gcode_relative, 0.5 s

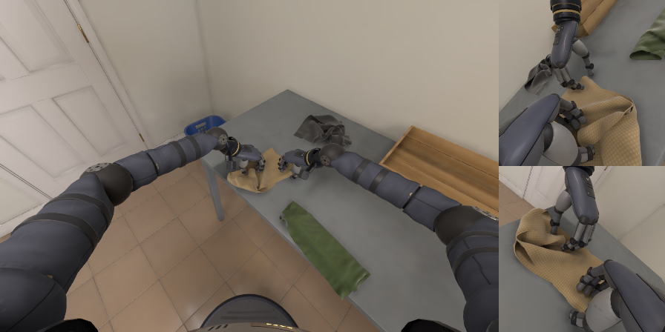R 602 -150 17, 7 6 -100, 73 68 9, 31, tips 15 25 124, 21 71 125, 4 71 125, -13 71 122, -28 73 109. L 609 -11 20, 2 -5 -100, -30 95 -6, 34, tips 15 -22 124, 21 -71 125, 4 -72 125, -13 -71 122, -28 -73 109. Base. Head 0 50. Camera 127 0 625, 64 0 -77, 0 -100 0

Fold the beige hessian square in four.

T1 G91 G1 X0.0 Y0.0 Z0.0 A0.0 B0.0 C0.0 S4.9
T1 M100 (thumb) 1.3 20.1 -4.6
T1 M100 (index) -0.6 -10.4 -2.1
T1 M100 (middle) 0.0 -5.4 -1.1
T1 M100 (ring) 0.0 -5.3 -0.1
T1 M100 (little) 0.1 -6.5 0.0
T2 G91 G1 X0.0 Y0.0 Z0.0 A0.0 B0.0 C0.0 S22.9
T2 M100 (thumb) 0.1 -5.9 -0.5
T2 M100 (index) 0.0 3.5 0.0
T2 M100 (middle) 0.0 3.7 0.0
T2 M100 (ring) 0.0 5.0 0.0
T2 M100 (little) -0.1 5.0 0.0
